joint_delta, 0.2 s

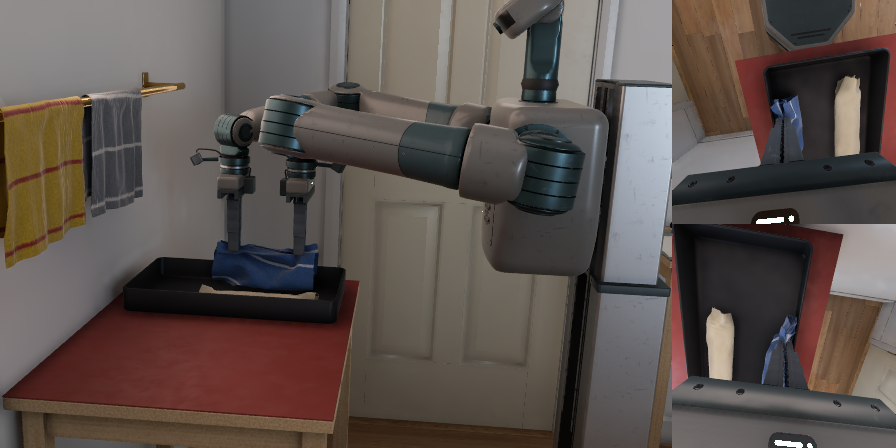R joints 98 35 -103 90 96 -81 -127, 666 -212 96, 0 0 -100, 2 -100 0, 4. L joints 97 -12 -99 80 98 -81 91, 517 -213 95, 0 0 -100, -1 100 0, 3. Torso joints 625. Base. Camera 275 1408 539, 10 -97 -23, -99 -11 3

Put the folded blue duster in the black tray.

R487483499497490511514496 L489521490528487511508501 B500500500
